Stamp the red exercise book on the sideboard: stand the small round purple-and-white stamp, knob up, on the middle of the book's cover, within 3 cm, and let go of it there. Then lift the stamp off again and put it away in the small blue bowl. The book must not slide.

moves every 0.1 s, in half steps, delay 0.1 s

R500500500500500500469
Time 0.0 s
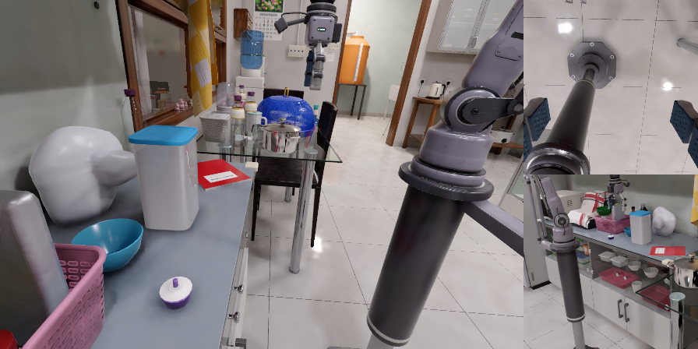C524 R530510410500600500505500600106

R495504490
R488512478
R476524458
R463534437500500503500
R452540422499500504500
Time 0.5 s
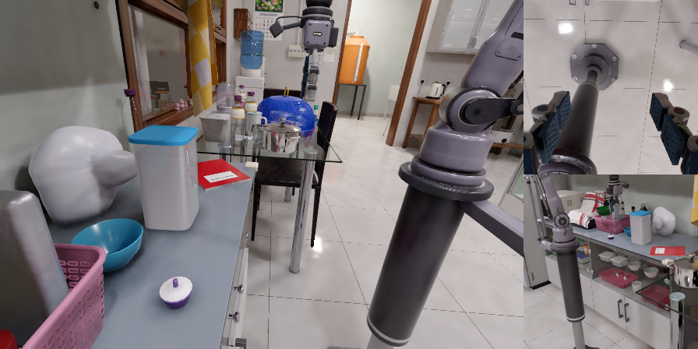C524 R525515402500600500505500600075

R451544415500500506500
R448546412499500507500
R449546414499500510500
R448546412499500510500
R449546414500500508500
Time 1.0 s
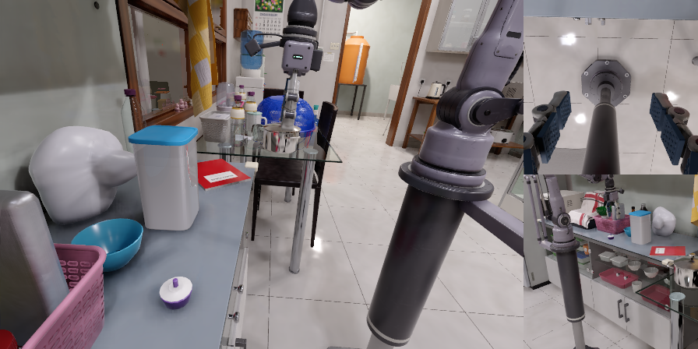C524 R513526381494600501505499600075

R449546414499500507500
R449544414497500509500
R449544414499498510500
R448546412500498508500
R448546412499500507500
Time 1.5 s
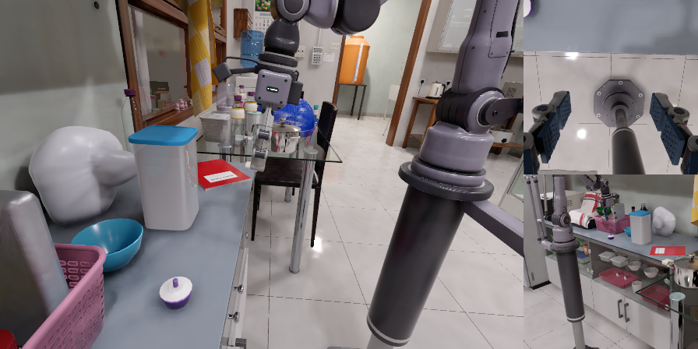C524 R498540355486599501504499600075

R448546415499500507500
R448548415499500510500
R448550415499500510500
R448554418499500507500
R450556422500500506500
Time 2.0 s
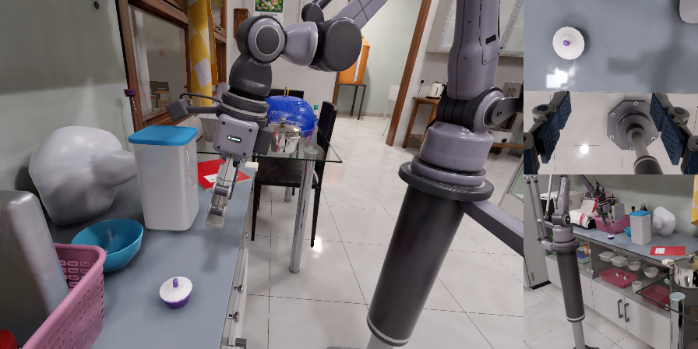C524 R484553332479598501505500600075

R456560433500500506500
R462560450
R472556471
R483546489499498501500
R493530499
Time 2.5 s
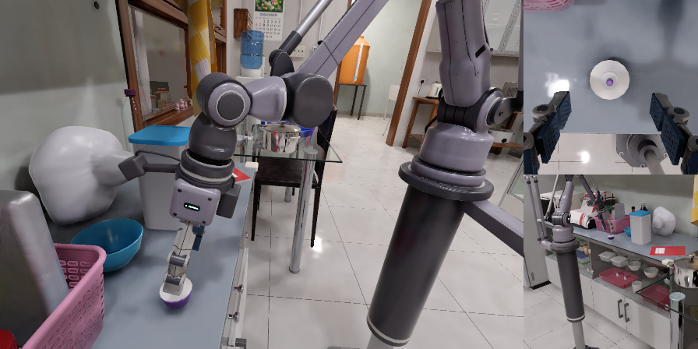C524 R475568321476597502504499600075

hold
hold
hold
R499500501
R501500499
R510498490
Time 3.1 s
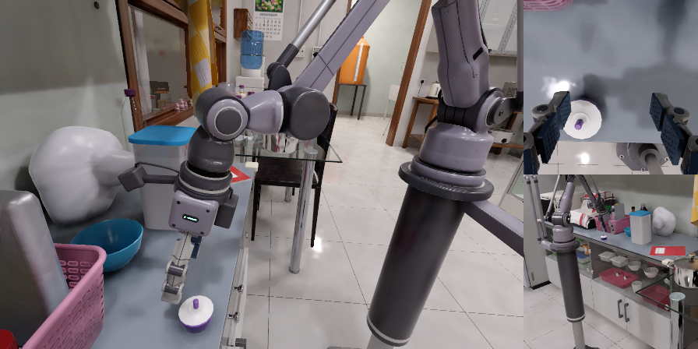C524 R474570321476597501504500600075

R521496481
R533494471
R539494465
R529506469
R515520481
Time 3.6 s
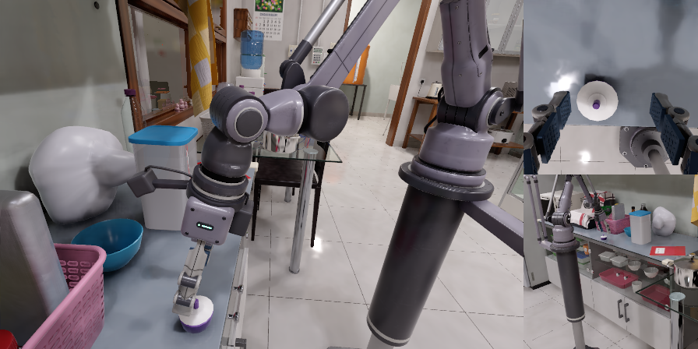C524 R482569314476597501504500600075

R503532491
R494538497
R492534500
R494524500
R497512500
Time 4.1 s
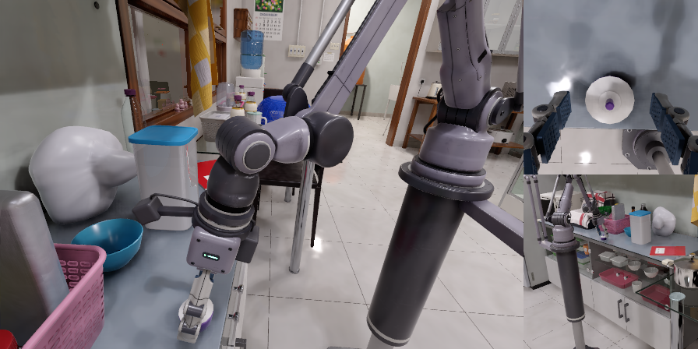C524 R482577312476597501504500600075

hold
hold
R500500500500500500467
hold
hold
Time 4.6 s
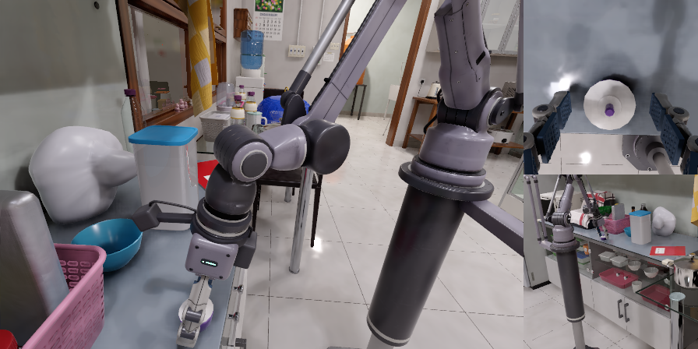C524 R481578312476597501504500600060

hold
hold
hold
R500500500500500500495
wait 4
R499486504
R500474511
R502470532
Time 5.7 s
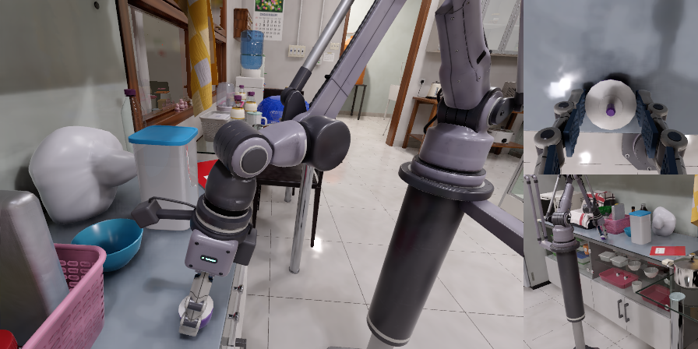C524 R481576313476597501504500600046

R502474554
R502484576
R504494589
R504498595
R504500595
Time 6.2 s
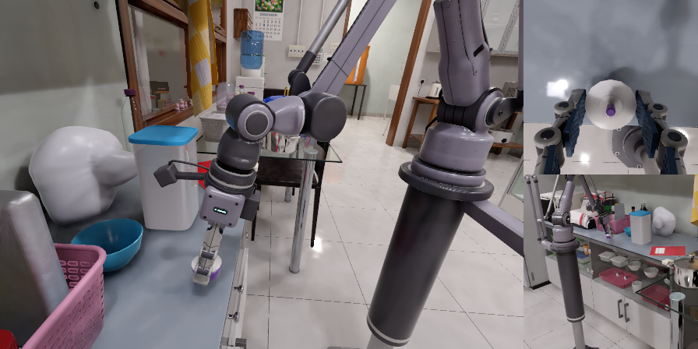C524 R482572334476597501504500600046

R503500593
R503500593
R503500593
R503500593
R501500595
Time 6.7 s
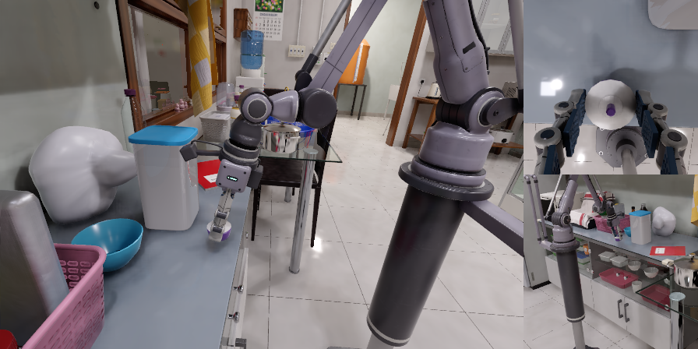C524 R483572359476597500504500600046

R501500595
R503500593
R500500593
R499500595
R497500593
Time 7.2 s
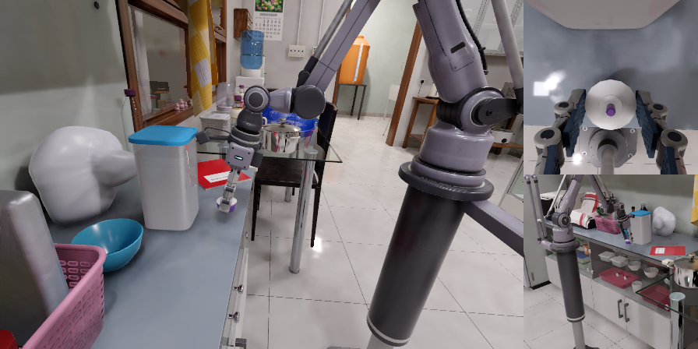C524 R483572385476597500504501600046

R490500592
R481500593
R474500591
R473500590
R470500587
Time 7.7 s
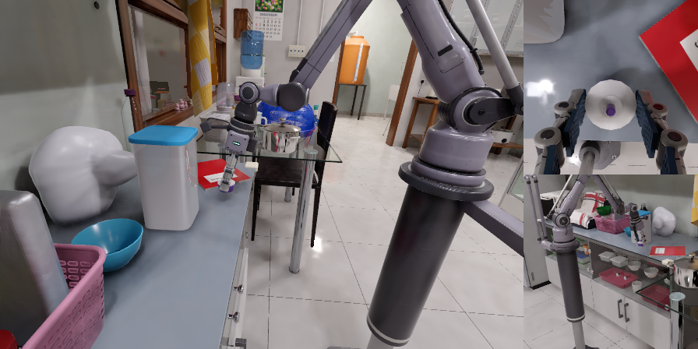C524 R478572410476597500504501600046

R469500589
R467502590
R467502587
R467500587501502501500
R467502584
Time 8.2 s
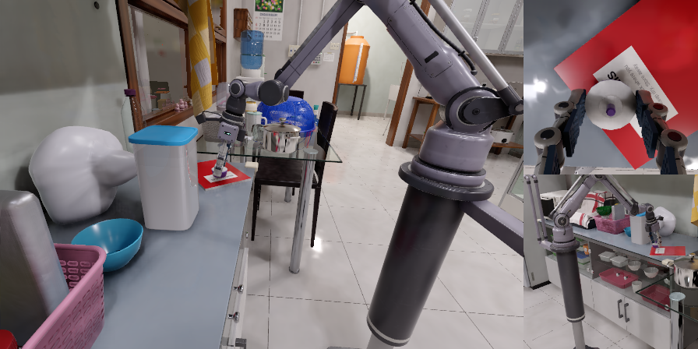C524 R470572431476597500504501600046

R472508570
R482514551
R491518530
R495518511
R497510503
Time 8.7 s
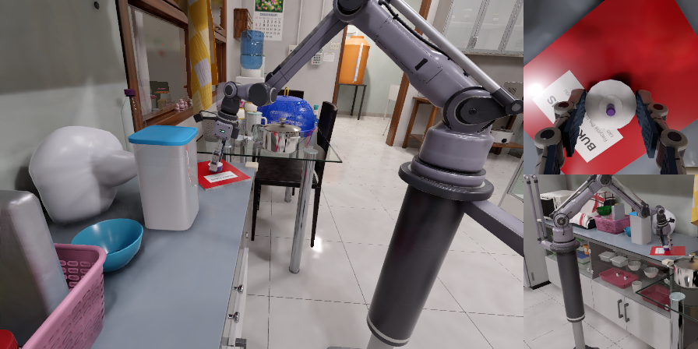C524 R465576445475597501504500600046

hold
R500500500
hold
R500500500500500500525
hold
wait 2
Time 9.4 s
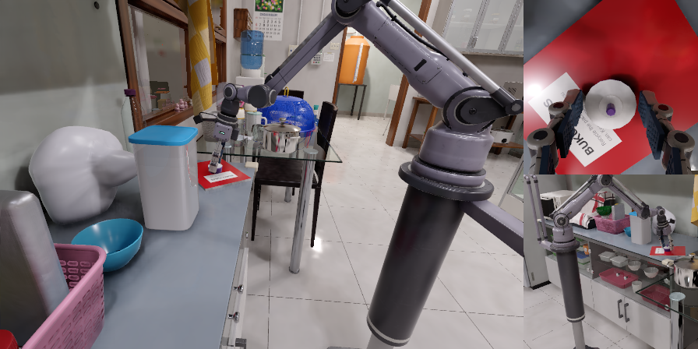C524 R464576446475597501504500600070

R500498500
R503486500
R507474501
R509466503
R507468501
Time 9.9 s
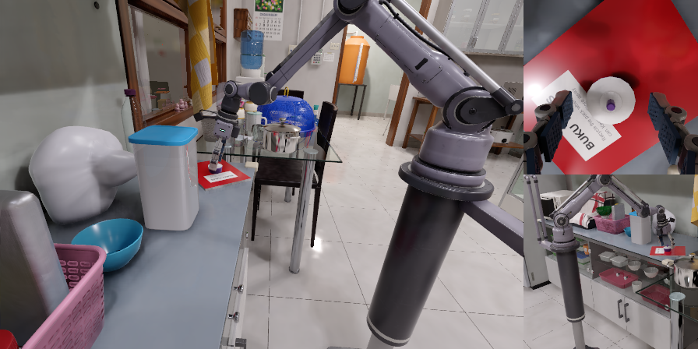C524 R465573446475597501504500600072

R504480498
hold
R500498500
hold
R500502500
R499510501
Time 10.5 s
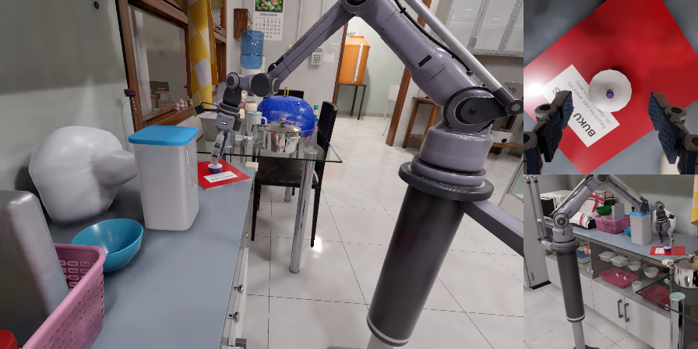C524 R466568446475597501504500600071

R496518502
R494522500
R494524500
R496522499
R496518499
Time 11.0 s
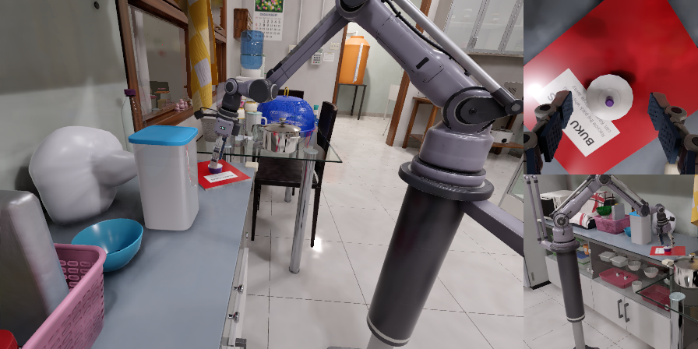C524 R465573446475597501504500600072

R497512500
hold
hold
R500498500500500500470
hold
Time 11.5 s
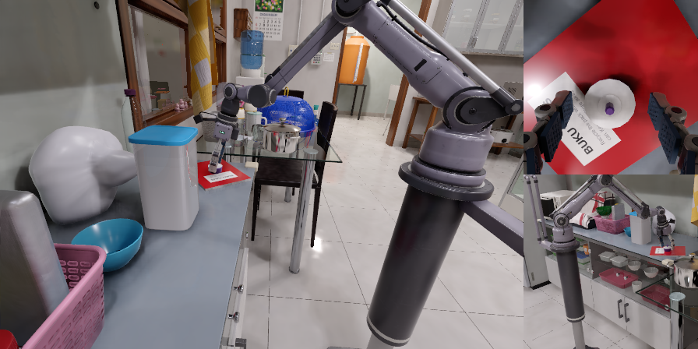C524 R465576446475597501504500600072

R500500500
hold
hold
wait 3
R503490491
R507480481
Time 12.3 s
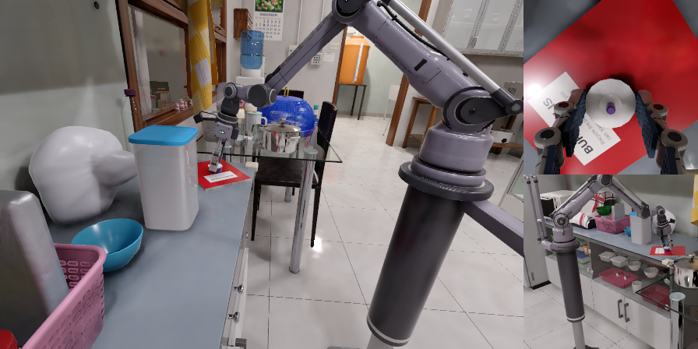C524 R465575446475597501505500600047

R516480457
R526488434
R532494417
R534498414
R534498411
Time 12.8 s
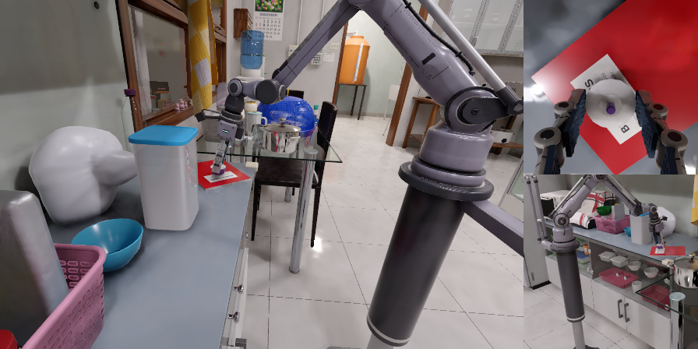C524 R471572430475597502505499600047

R533500410
R531500411
R529500411
R527498410
R526498409
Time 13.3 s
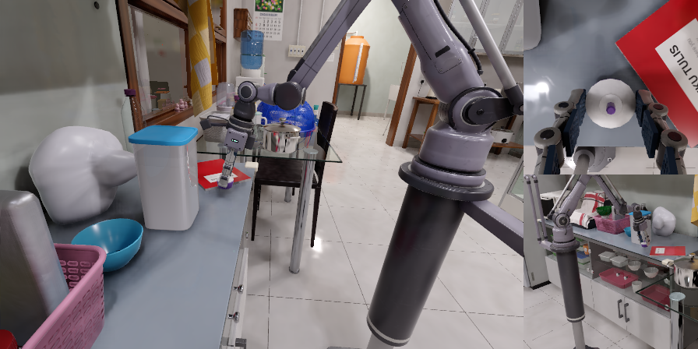C524 R479572406475597502505499600047

R520500409
R516500408
R511500406
R509500406
R499500408
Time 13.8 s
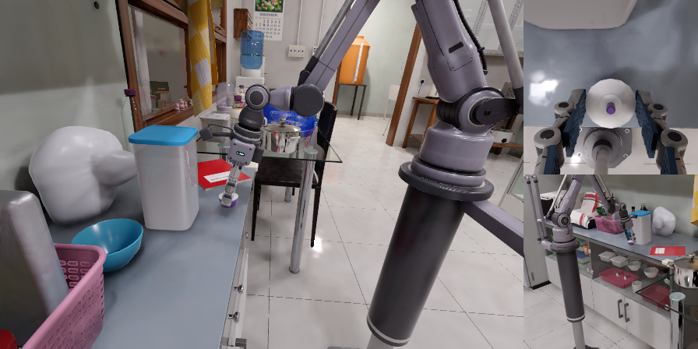C524 R484572381475597502505499600047

R490500405
R480498407
R472494413
R462482418
R454468426
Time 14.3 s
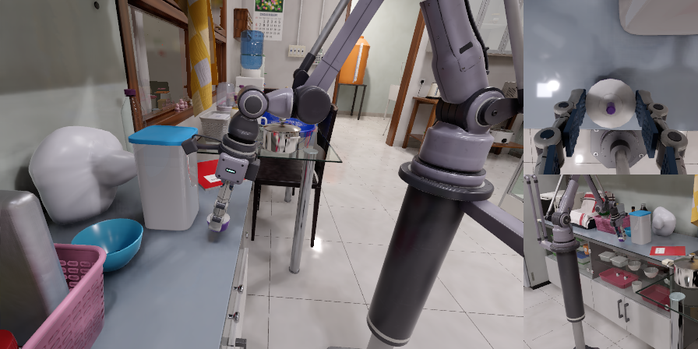C524 R479571357476597502505499600047

R446456441
R439452451
R428458460
R420470471
R412486480
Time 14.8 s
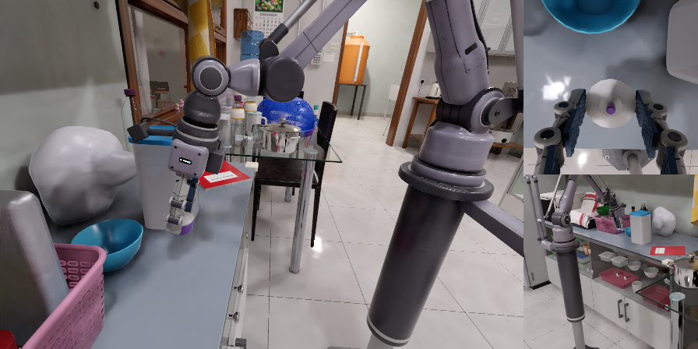C524 R465560343476597502505499600047

R413496487
R430500492
R455502496
R477502498
R492500500
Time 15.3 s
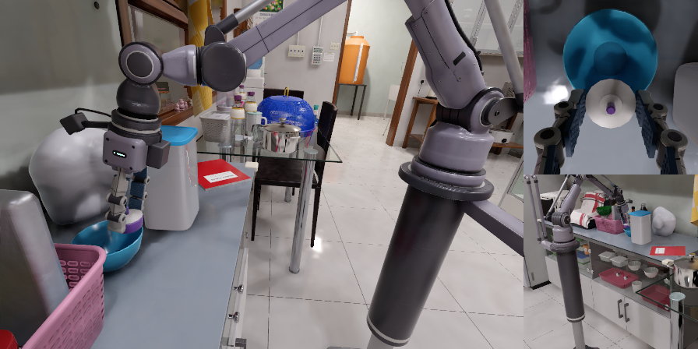C524 R445558339476597502505500600047

hold
hold
R486502500
R470508502
R463524501
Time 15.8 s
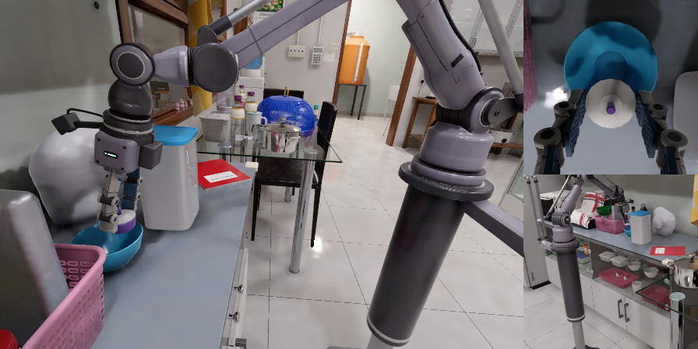C524 R442559340476597502505500600047

R466540501
R479552499
R492556500
R499548499
R500534500
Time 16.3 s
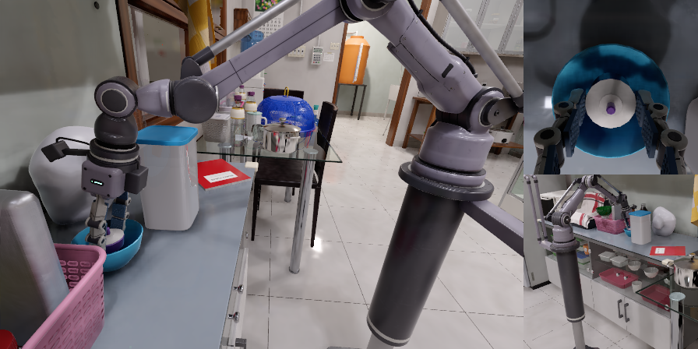C524 R437571340475597501505500600047

R500524500
R501520501
R501512501
R500504500
hold
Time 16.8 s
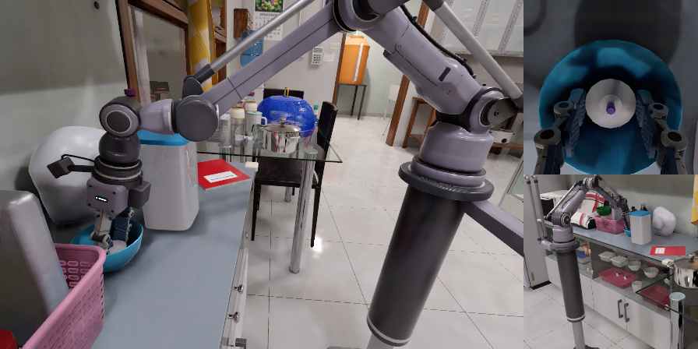C524 R437576340475597502505500600047

hold
R500500500499500499510
R500500500499500499507
R500500500500500500500
hold
R500494500
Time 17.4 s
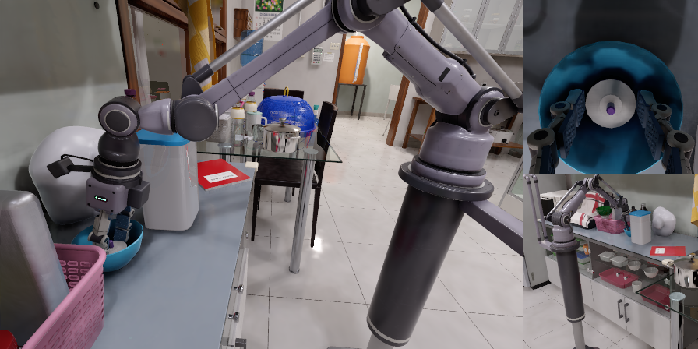C524 R437576340476597501505500600053

R500482500
R500464500
R501448499
R511434500
R527420498
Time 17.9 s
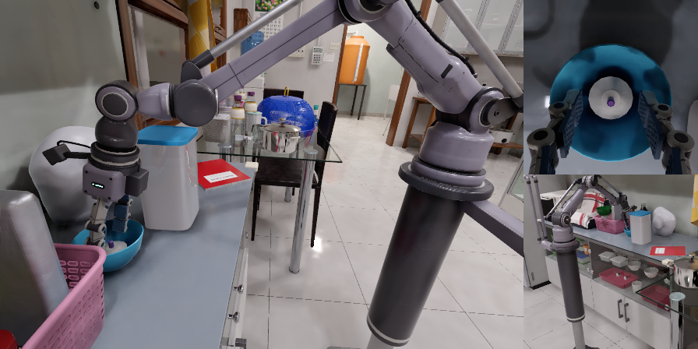C524 R437567340476597501505500600054

R544420497500500500521
R558430497
R557448498
R542464499
R523478499
